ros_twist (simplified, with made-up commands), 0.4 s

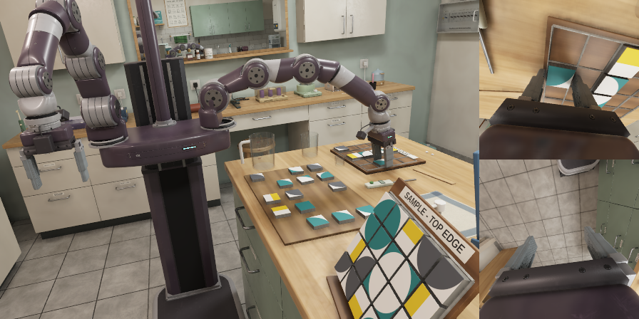R 424 -242 232, 0 0 -100, 0 100 0, 94. L 214 752 28, -1 15 -99, -100 -2 0, 54. Base. Camera 1226 29 515, -92 18 -35, 22 97 -9

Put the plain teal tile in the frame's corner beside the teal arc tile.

right_twist: {linear: {x: 0.000, y: 0.000, z: 0.000}, angular: {x: 0.00, y: 0.00, z: 0.00}}
right_gripper: {position: 0.094}
left_twist: {linear: {x: 0.012, y: -0.026, z: 0.048}, angular: {x: -0.01, y: -0.02, z: 0.00}}
left_gripper: {position: 0.054}
cmd_vel: {linear: {x: 0.000, y: 0.000}, angular: {z: 0.000}}
